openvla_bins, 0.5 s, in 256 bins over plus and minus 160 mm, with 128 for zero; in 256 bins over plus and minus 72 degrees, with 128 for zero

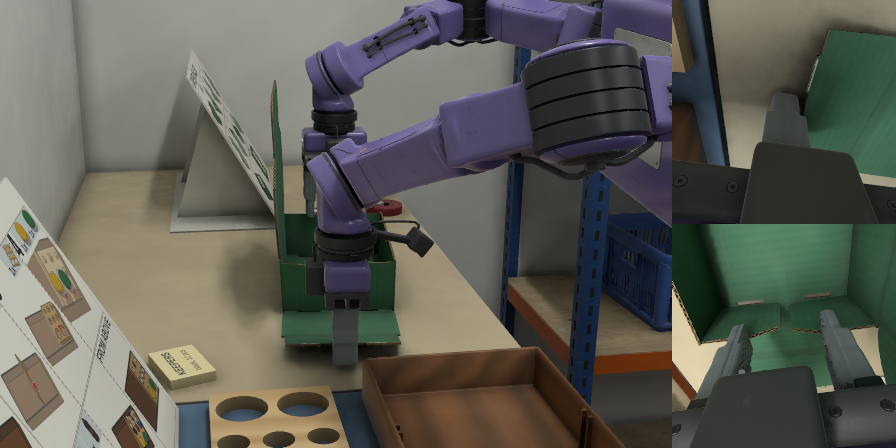R -4 -26 1438, -1 96 29, -99 2 -11, 62. L 11 151 1084, 0 96 29, -5 -29 95, 0. Base. Camera 484, 0 -96 -30

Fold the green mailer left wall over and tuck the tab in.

128 128 128 128 128 128 169 128 89 132 133 128 128 41 128 128 128
